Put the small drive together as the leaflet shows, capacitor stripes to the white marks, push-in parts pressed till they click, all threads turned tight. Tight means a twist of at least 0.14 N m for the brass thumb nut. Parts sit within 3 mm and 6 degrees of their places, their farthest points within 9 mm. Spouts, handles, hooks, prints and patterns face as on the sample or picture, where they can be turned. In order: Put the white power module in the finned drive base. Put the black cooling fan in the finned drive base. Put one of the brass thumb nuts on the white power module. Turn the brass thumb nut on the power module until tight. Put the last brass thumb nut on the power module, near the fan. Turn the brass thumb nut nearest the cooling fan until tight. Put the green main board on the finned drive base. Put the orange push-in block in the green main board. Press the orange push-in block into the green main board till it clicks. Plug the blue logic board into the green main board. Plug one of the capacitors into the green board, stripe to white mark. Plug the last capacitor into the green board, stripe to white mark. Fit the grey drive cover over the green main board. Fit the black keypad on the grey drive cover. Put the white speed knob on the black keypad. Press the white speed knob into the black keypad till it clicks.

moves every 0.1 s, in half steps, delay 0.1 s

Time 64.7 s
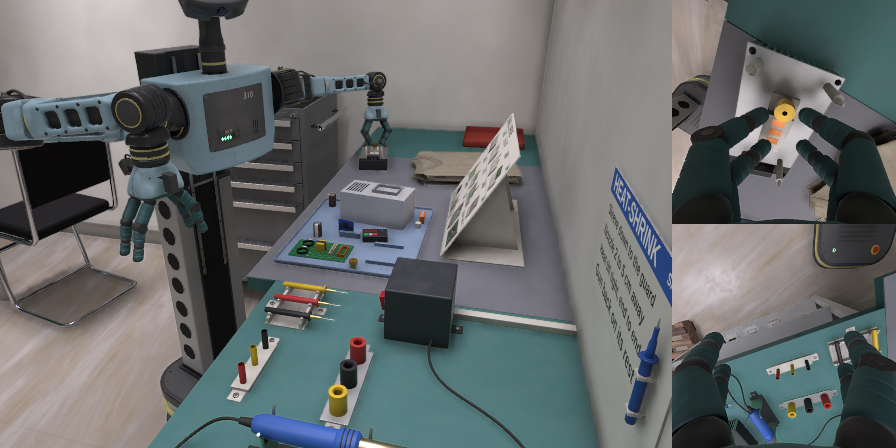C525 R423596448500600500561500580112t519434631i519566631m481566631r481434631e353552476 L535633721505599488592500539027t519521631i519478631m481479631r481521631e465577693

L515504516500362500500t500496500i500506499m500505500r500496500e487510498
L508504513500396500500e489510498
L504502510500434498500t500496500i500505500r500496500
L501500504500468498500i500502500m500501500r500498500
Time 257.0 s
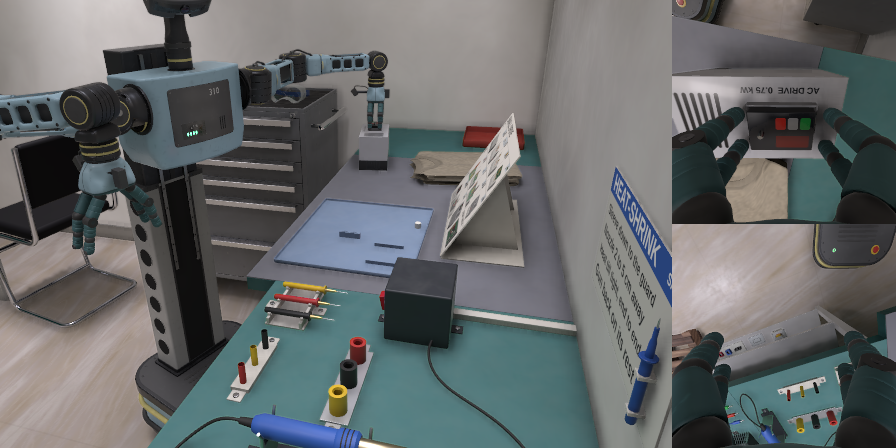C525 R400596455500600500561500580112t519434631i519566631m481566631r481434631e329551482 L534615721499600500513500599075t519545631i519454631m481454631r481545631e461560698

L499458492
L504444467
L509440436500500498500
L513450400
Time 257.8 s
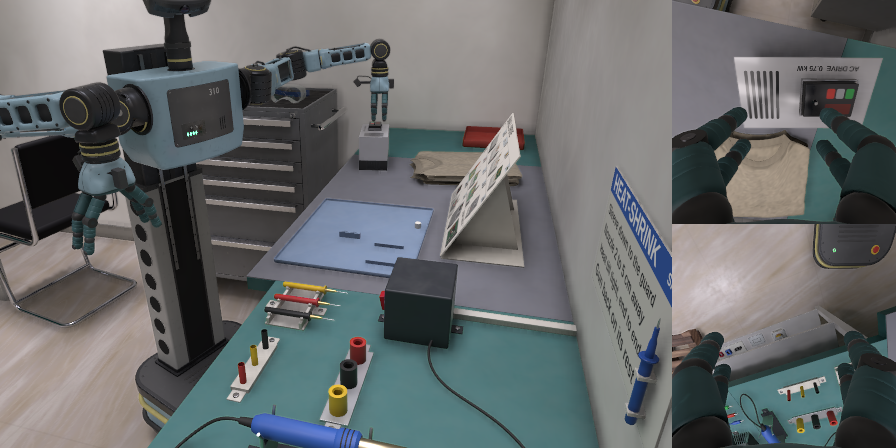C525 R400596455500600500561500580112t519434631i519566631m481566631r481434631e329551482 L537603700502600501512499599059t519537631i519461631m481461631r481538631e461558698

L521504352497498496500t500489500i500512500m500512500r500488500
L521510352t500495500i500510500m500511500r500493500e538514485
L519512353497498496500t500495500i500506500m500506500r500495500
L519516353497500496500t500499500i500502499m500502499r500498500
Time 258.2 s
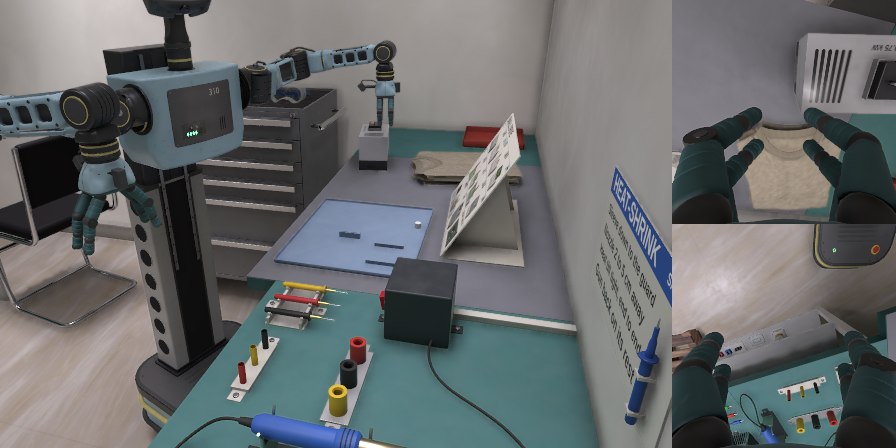C525 R400596455500600500561500580112t519434631i519566631m481566631r481434631e329551482 L540603680503600501511499599037t519526631i519473631m481472631r481527631e464559696

L519516353497500494500t500493499i500509498m500509498r500490498
L519520353t499500500i500501500m500502500r500499500
L520520355497498494500t500495499i500509498m500509498r500491498
L520524355t500502501i500498501m500498501r500502501
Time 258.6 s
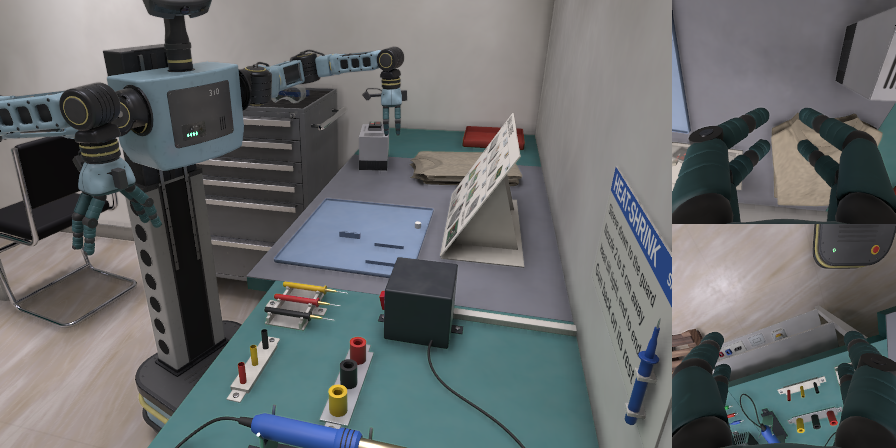C525 R400596455500600500561500580112t519434631i519566631m481566631r481434631e329552482 L543606656505600500511499599026t519522630i519479630m481479630r481522630e473561692

L520524357497498496500
L520526357499498496500m500496501
L520528357t500501500
L518530357499500494500r500501500
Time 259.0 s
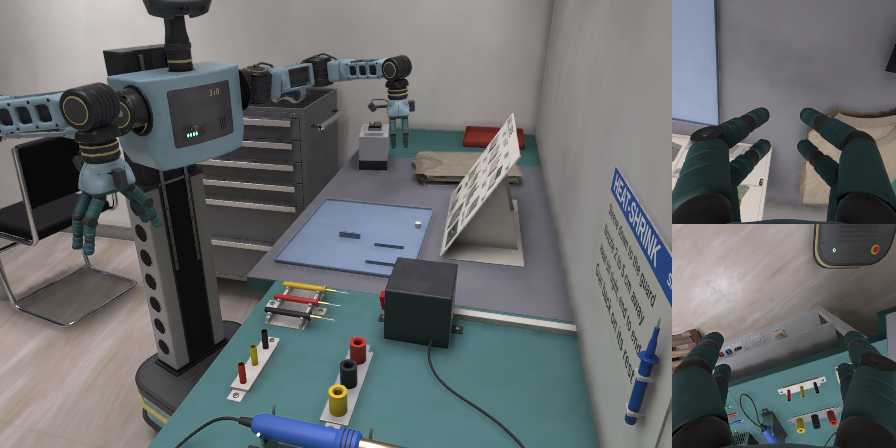C525 R400596455500600500561500580112t519434631i519566631m481566631r481434631e329552482 L547610631507600500509499600029t519523631i519478631m481477631r481523631e488564680

L518530357i500499500
L518532359497500494500
L520532359497498494500e560518398
L520536359e553514394
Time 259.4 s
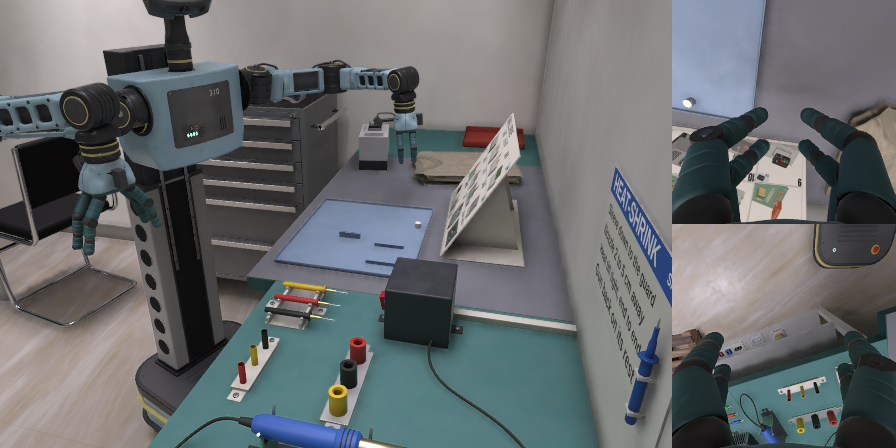C525 R400596455500600500561500580112t519434631i519566631m481566631r481434631e329552482 L550615608509600500509499600030t519523631i519477631m481477631r481523631e498567666

L520538359499498494500e547516384
L519540361
L519542363499498494500
L518548369
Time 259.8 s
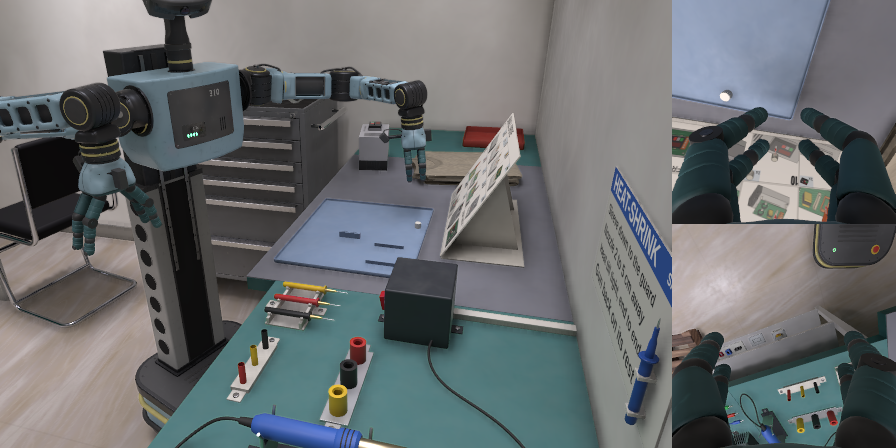C525 R400596455500600500561500580112t519434631i519566631m481566631r481434631e329552482 L553621588511599500508499600030t519523631i519477631m481477631r481523631e504569652

L518552381
L513552412499500494500
L509546444
L504532475
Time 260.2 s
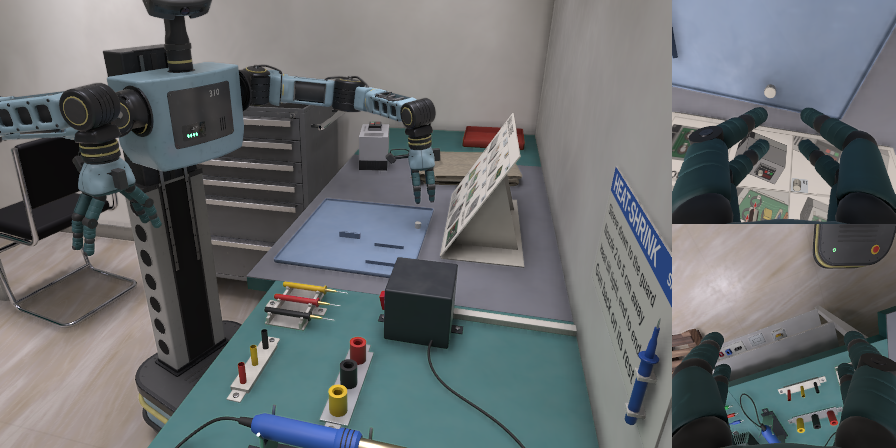C525 R400596454500600500561500580112t519434631i519566631m481566631r481434631e329552482 L556630567513599500507499600030t519523631i519477631m481477631r481523631e506574630

L503518493498500498500
L500506500
hold
hold
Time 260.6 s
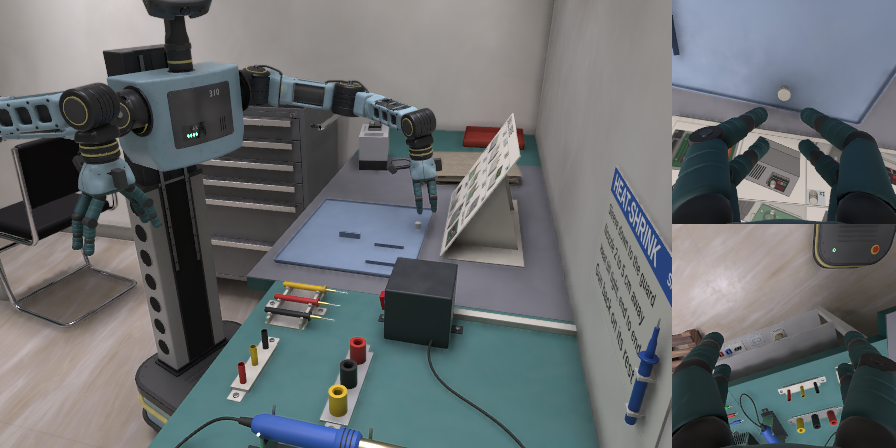C525 R400596455500600500561500580112t519434631i519566631m481566631r481434631e329552482 L556633565514599499507500600030t519523631i519477631m481477631r481523631e506575629

hold
hold
hold
L501500504
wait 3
L497520505
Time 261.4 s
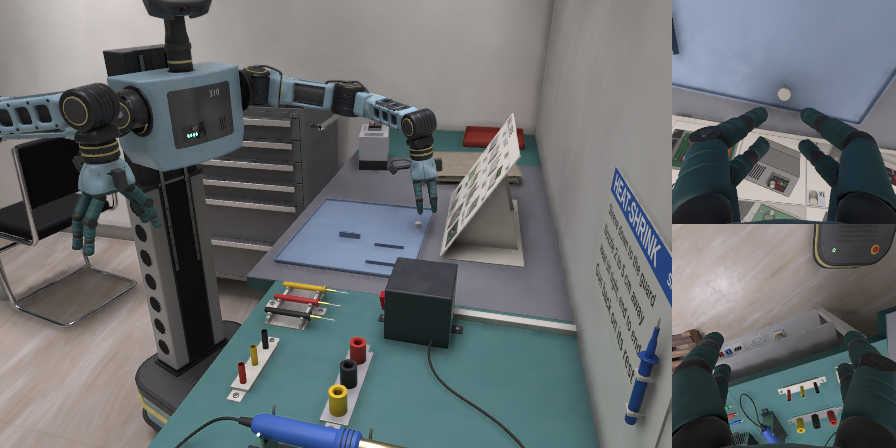C525 R400596455500600500561500580112t519434631i519566631m481566631r481434631e329552482 L557633565514599499508500600030t519523631i519477631m481477631r481523631e506575629

L495542505
L495560505
L496560503
L498548502
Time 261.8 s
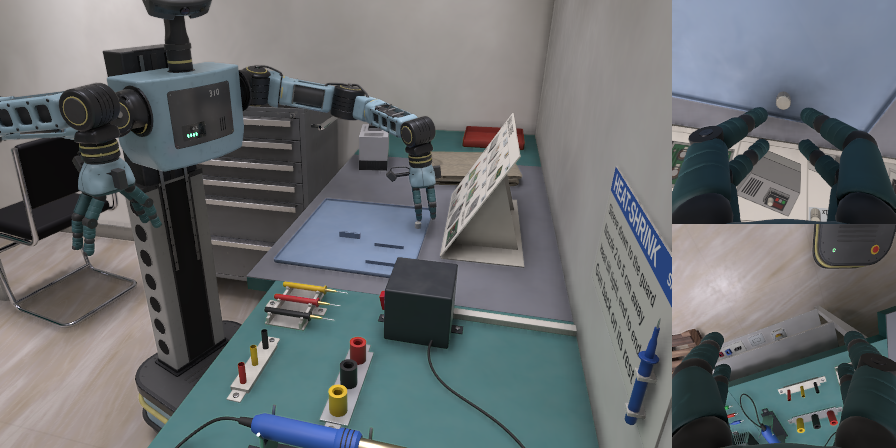C525 R400596455500600500561500580112t519434631i519566631m481566631r481434631e329552482 L556639565514599499507500600030t519523631i519477631m481477631r481523631e506577629

L500532502
hold
hold
hold
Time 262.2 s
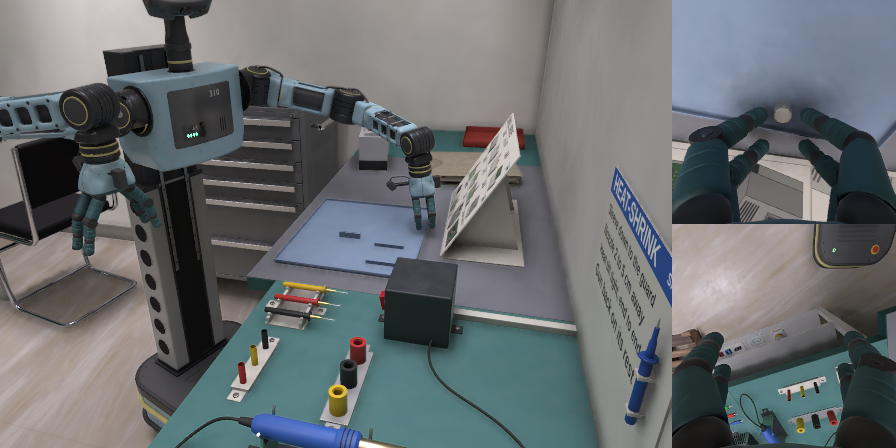C525 R400596455500600500561500580112t519434631i519566631m481566631r481434631e329552482 L556645565514599499507500600030t519523631i519477631m481477631r481523631e505579628

L498500500t500495500i500506500m500505500r500495500
hold
Lt500495500m500505500r500495500
Lt500495500i500506500m500505500r500495500
